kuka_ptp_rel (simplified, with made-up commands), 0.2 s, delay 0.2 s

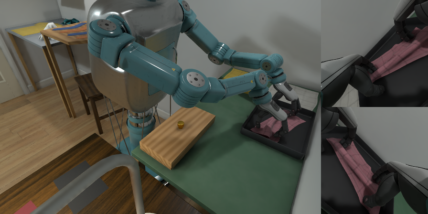R joints 78 -5 -83 58 29 -72 75, 622 51 19, 1 0 -100, 100 -9 1, 54, tips 16 9 123, 21 79 125, 4 77 125. L joints 51 24 -33 80 30 -67 15, 649 210 19, 2 0 -100, -98 19 -2, 51, tips 15 -17 125, 21 -82 125, 4 -85 124. Torso joints 230. Base. Camera 554 -647 552, -43 67 -60, 84 54 -1

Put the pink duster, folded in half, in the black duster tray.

R: PTP_REL {A1 0.08, A2 -0.34, A3 0.08, A4 -0.81, A5 0.08, A6 0.37, A7 -0.31}
R: GRIP(18.1)
R: SET_thumb({thumb_x 0.0, thumb_y 4.0, thumb_z -1.8})
R: SET_index({index_x 0.0, index_y -3.3, index_z -1.0})
R: SET_middle({middle_x 0.0, middle_y -2.7, middle_z -0.2})
L: PTP_REL {A1 0.31, A2 -0.19, A3 -0.03, A4 -0.59, A5 0.07, A6 0.17, A7 -0.22}
L: GRIP(42.9)
L: SET_middle({middle_x 0.0, middle_y 2.4, middle_z -0.2})
